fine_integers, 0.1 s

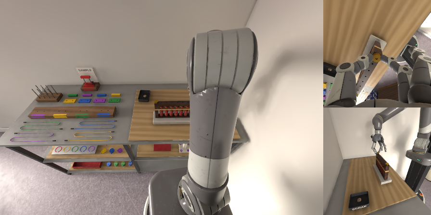R 529 -142 214, 0 0 -100, -97 -26 0, 19, tips 0 -23 176, 30 94 176, 0 19 178, -30 94 176. Base. Camera 17 145 774, 65 -10 -76, -15 -99 0
52894,-14216,21388,-24905,19070,6,1857,0,-2320,17555,3034,9406,17619,0,1867,17777,-3034,9393,17590,0,0,0

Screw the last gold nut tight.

52828,-14319,21426,-20154,24166,-15,451,0,-2122,17508,3034,9416,17611,0,1515,17676,-3034,9461,17610,-1,-1,4
